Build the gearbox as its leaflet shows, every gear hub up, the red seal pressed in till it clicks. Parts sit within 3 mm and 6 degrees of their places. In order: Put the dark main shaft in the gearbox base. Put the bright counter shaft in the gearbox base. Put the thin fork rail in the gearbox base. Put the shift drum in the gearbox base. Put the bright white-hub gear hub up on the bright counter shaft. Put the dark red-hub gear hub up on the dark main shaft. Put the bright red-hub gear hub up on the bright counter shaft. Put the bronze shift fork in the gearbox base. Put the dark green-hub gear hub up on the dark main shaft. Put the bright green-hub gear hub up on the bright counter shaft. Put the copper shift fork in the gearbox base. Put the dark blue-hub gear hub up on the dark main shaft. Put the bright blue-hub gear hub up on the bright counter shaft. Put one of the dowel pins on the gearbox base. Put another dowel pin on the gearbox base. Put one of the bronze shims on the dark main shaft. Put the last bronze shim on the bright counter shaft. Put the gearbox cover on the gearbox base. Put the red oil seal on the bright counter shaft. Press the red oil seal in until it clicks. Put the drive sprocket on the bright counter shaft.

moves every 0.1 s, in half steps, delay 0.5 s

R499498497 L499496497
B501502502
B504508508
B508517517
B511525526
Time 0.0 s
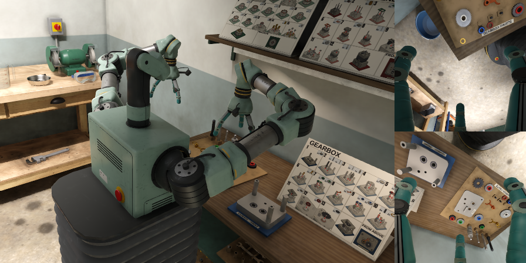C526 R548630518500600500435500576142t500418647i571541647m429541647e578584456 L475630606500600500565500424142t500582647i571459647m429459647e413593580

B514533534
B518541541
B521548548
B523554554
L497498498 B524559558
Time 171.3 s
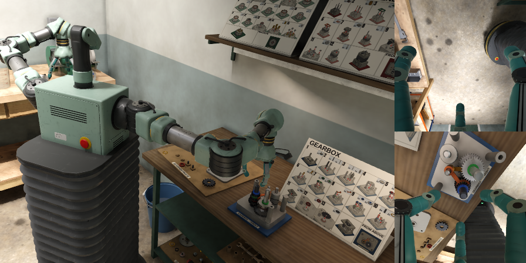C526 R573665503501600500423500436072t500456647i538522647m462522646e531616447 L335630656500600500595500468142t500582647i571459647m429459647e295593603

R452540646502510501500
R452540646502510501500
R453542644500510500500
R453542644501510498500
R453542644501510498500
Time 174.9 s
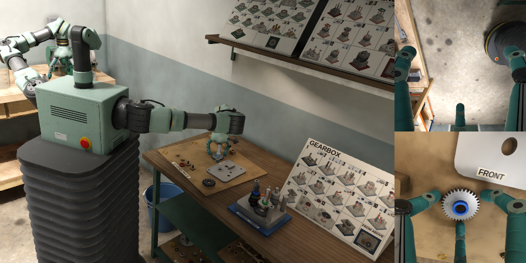C526 R543704600500600500411500455072t500457647i538522647m462522646e545627532 L335630657500600500595500468142t500582647i571459647m429459647e295593602

Ri499500500m504498500
Rm504498500
Rt500503500i497499500m502499500
Rt500508499i490495498m508496498
Rt500513497i484491495m514492495
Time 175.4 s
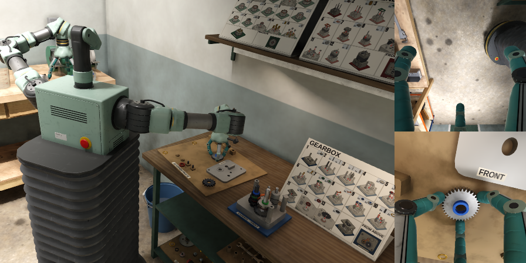C526 R543704600500600500411500455058t500464647i533519647m468518646e545627532 L335630657500600500595500468142t500582647i571459647m429459647e295593602

R499498497t500514496i482490494m517491494
R499494497m516491494
R499484497i483490494
R499472497
R501460498
R498452499
R498456499
R498468499
hold
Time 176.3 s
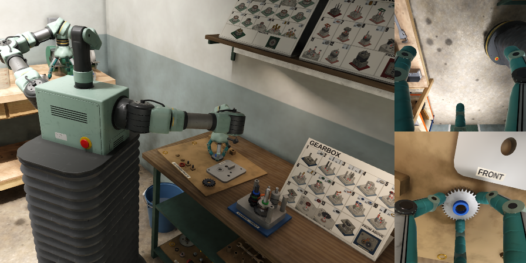C526 R543704600500600499411500455054t500465646i531518646m471516646e545627532 L335630657500600500595500468142t500582647i571459647m429459647e295593602

hold
hold
hold
hold
R499496497
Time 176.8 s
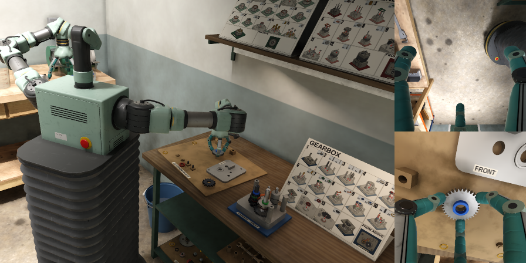C526 R543697600500600500411500455054t500465646i531518646m471516646e546623531 L335630657500600500595500468142t500582647i571459647m429459647e295593602

R500496496i484489494
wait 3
R509482473500506500500
R519468444500514500500
R532452410501522498500
R539446386500526500500
R545442371500530500500
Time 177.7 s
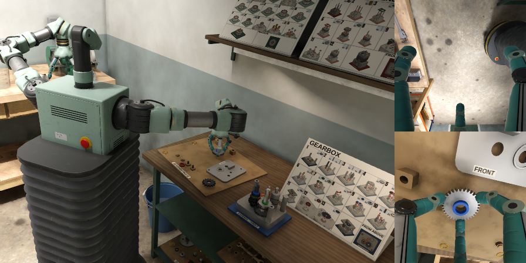C526 R543697600500600500411500455054t500465646i532518646m472516646e546623531 L335630657500600500595500468142t500582647i571459647m429459647e295593602

R548442363500532500500
R548442363500532500500
R549442362500532500500
R547444361500532500500
R547444361500534500500
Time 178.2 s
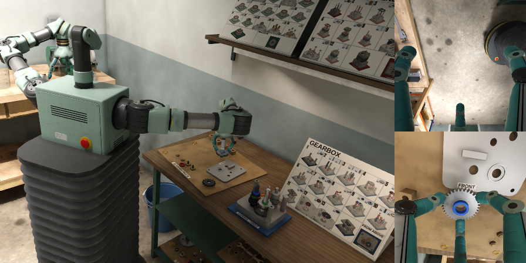C526 R548690588500600500406500465054t500465646i532518646m472516646e549620520 L335630657500600500595500468142t500582647i571459647m429459647e295593602

R547444361500534500500
R546444362499532502500
R548442363497532501500
R548444363497532501500
R549442362498534499500e463502404
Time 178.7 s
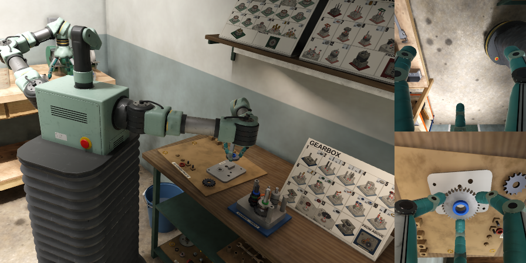C526 R557680562500600500401500486054t500465646i532518646m472516646e550616494 L335630657500600500595500468142t500582647i571459647m429459647e295593602

R547444361500534500500e460502409
R547444361500534500500e458502417
R546444362500532500500
R544448366498532499500
R543452372498530499500
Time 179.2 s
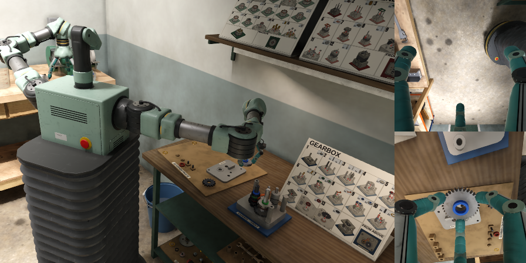C526 R567670536500600500400500507054t500465646i532518646m472516646e544615471 L335630657500600500595500468142t500582647i571459647m429459647e295593603

R538466388498526499500
R531480407500522500500
R520490438
hold
R502496485
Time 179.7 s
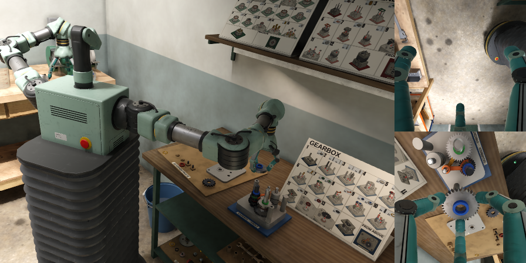C526 R576660510500600500404500528054t500465646i532518646m472516646e536615455 L335630656500600500595500468142t500582647i571459647m429459647e295593603

R499496495
hold
hold
hold
R499510490
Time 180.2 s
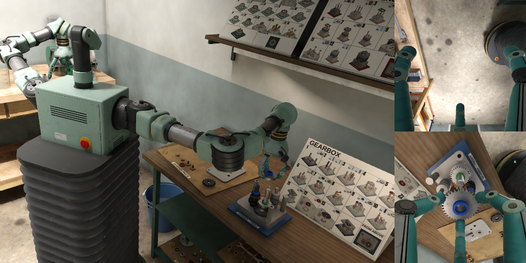C526 R581658496500600500408500539054t500465646i532518646m472516646e531613448 L335630656500600500595500468142t500582647i571459647m429459647e295593603

R499526481e497516494
R502540473e492522486
R501544470e488526488
R502542478
R499536486
R499532495
R498530496
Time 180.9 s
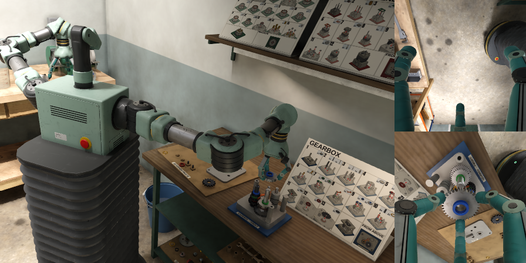C526 R581659495500600500408500539054t500465646i532518646m472516646e531613447 L335630657500600500595500468142t500582647i571459647m429459647e295593603

R498536499
R498544499
R497554501
R497562501
R497558501e497530501
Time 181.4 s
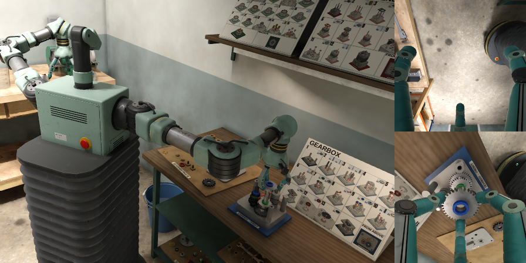C526 R582668491500600500408500539054t500465646i532518646m472516646e529617445 L335630657500600500595500468142t500582647i571459647m429459647e295593603

R498548499
R498528499
hold
hold
hold
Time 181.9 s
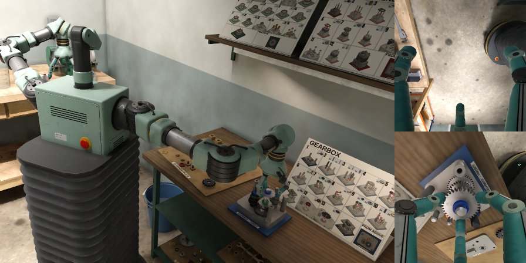C526 R582677491500600500408500539054t500465646i532518646m472516646e529621445 L335630657500600500595500468142t500582647i571459647m429459647e295593603

hold
R497498498t500507499i492494498m508496498
Rt500501500i499500500m501500500
Rt500499500i501501500m499501500
R499496497t500497500i502501500m498501500
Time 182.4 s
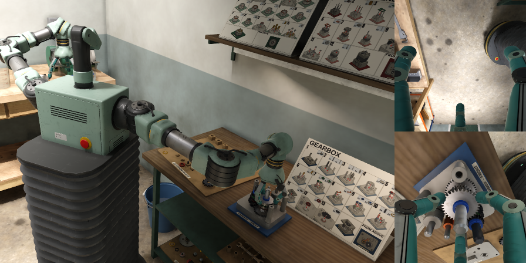C526 R582684491500600500408500539054t500465646i532518646m472516646e529624445 L335630657500600500595500468142t500582647i571459647m429459647e295593603

R499494497i502501500m498501500
R499486497
R498466499i500500499
R498442499m499501500
R497420501t500499500i499500500m498501500
R498408499i500500501m498501500e505464503
R497410501m498501500e508468507
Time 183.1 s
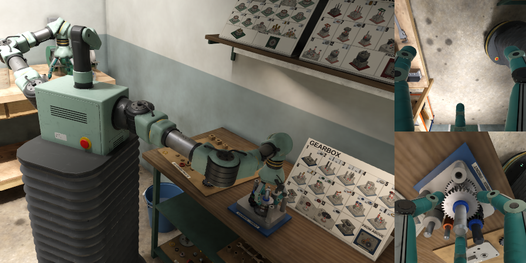C526 R582684491500600500408500539059t500462647i534519647m469518646e528624445 L335630657500600500595500468142t500582647i571459647m429459647e295593603

R498420499 Le502506504
R498444499
hold
R498484499
hold
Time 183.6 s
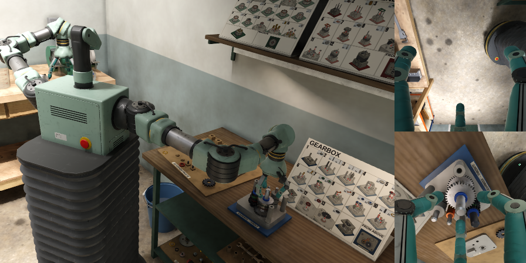C526 R582674491500600500408500539062t500461647i534519646m467519647e529620445 L335630657500600500595500468142t500582647i571459647m429459647e295593603

hold
hold
R478498522500496500500t500505500i496498500m503498500
R456500548500492500500t500513500i489494500m510494500
R432504581500486500500t500513500i489494500m510494500
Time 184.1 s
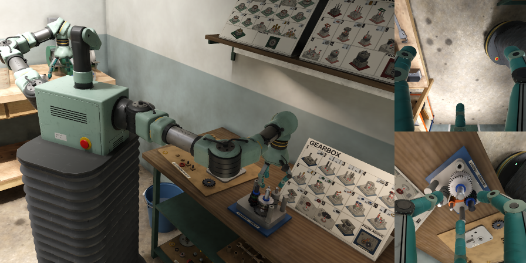C526 R582664491500600500408500539063t500461647i534519647m466520647e529616445 L335630657500600500595500468142t500582647i571459647m429459647e295593603

R418508600500484500500t500513500i489494500m510494500
R410516614500482500500t500506500i490494500m510494500
R407522619500482500500t500506500i495497500m504497500e533518547
R406528621500480500500i496498500m505497500e538518555
R408530622500480500500t500504499i496498498m503498499e544512568
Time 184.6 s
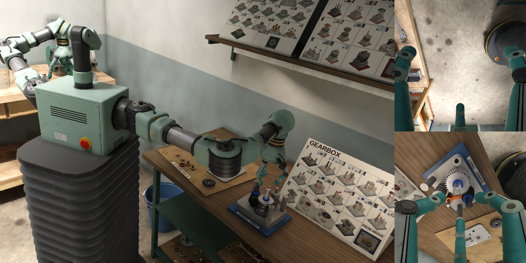C526 R579664495500600500407500537049t500469647i528516647m471517647e530616446 L335630656500600500595500468142t500582647i571459647m429459647e295593603

R409532620502480501500t500507497i490494496m509495496e546502580
R409532620502480501500t500501500i499500500m501499500e547500590
R407532619502480501500i502501501
R407532619502480501500
R403534617502480501500m499501501
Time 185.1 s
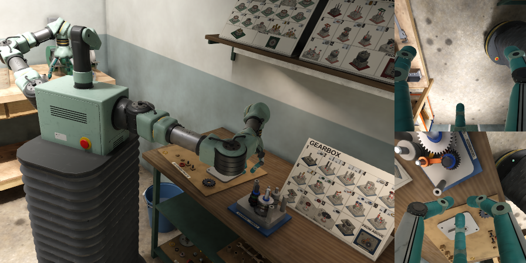C526 R562668517501600499403501526025t500480647i518510647m481510647e534619452 L335630657500600500595500468142t500582647i571459647m429459647e295593603

R402534616502480501500t500499500
R397536611502480501500
R396536610502480501500
R390536605502480501500
R389536602502480501500
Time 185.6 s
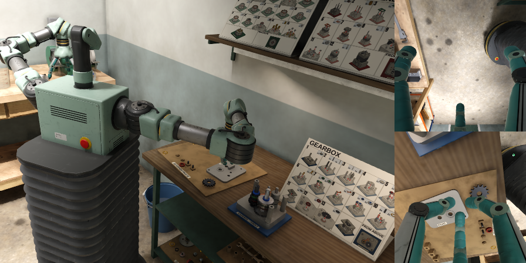C526 R545674540501600499401501513021t500482647i516509646m484509646e543618468 L335630657500600500595500468142t500582647i571459647m429459647e295593603

R388536592502482501500
R391538582502482501500e492506648
R405540567502486501500e487510629
R422540549500488500500
R450530531
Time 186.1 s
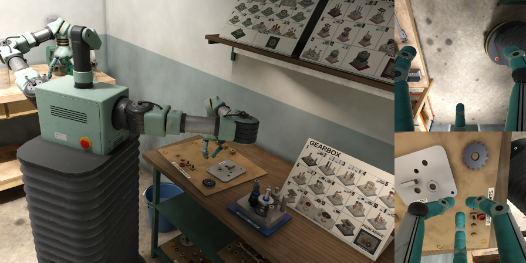C526 R526681562501600500400501500022t500481647i516509646m484509647e550614494 L335630657500600500595500468142t500582647i571459647m429459647e295593603

hold
R488506505
hold
hold
hold
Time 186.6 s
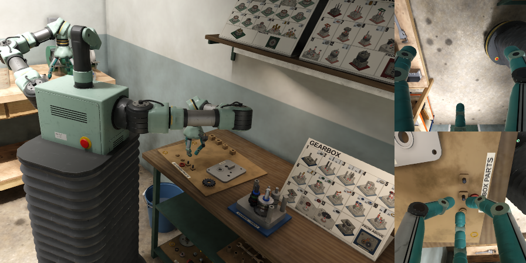C526 R508689577501600500401501490022t500481647i516509646m484509647e549615520 L335630657500600500595500468142t500582647i571459647m429459647e295593603

R500522496
R500544496501500503500
R501562494
R501562494
R500544496
hold
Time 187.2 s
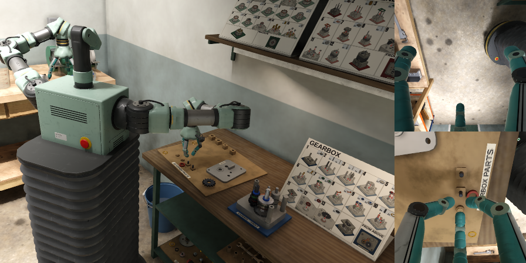C526 R505691578501600500401501489022t500481647i516509646m484509647e548616524 L335630657500600500595500468142t500582647i571459647m429459647e295593603

R499508497
hold
hold
hold
Rt500504500i497498500m504498500
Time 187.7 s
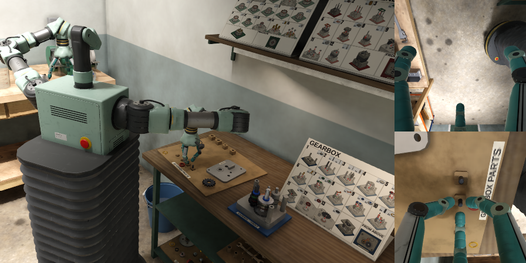C526 R506700577500600500401500489022t500481647i516509646m484509647e548621525 L335630657500600500595500468142t500582647i571459647m429459647e295593603

Rt500505500i496498500m505497500
Rt500505500i496498500
Rt500505500i496498500m505497500
Rt500505500i496497500m505497500
Rt500505500i496497500m505497500
Rt500505500i495497500m505497500
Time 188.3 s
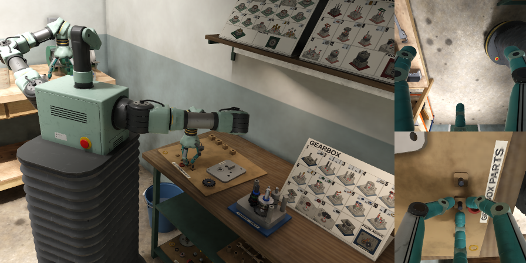C526 R506702577500600500401500489021t500482647i516509647m484509647e548622525 L335630657500600500595500468142t500582647i571459647m429459647e295593603

Rt500502499i497499499m503498498
Rt500506496i492496495m508495494
Rt500509494i487493491m513493491
Rt500511494i486492491m514492491
R501494498i487492492
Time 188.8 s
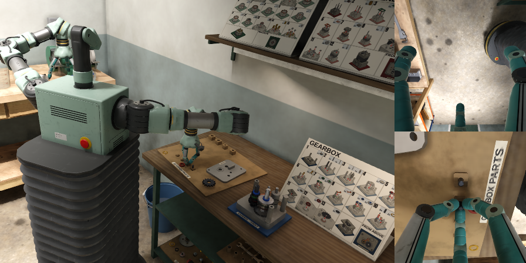C526 R506702577500600500401500489006t500489647i511506647m491505647e548622525 L335630657500600500595500468142t500582647i571459647m429459647e295593603

R501488498t500510495
R500476500m514493492
R498466499
R498458499
R499456497
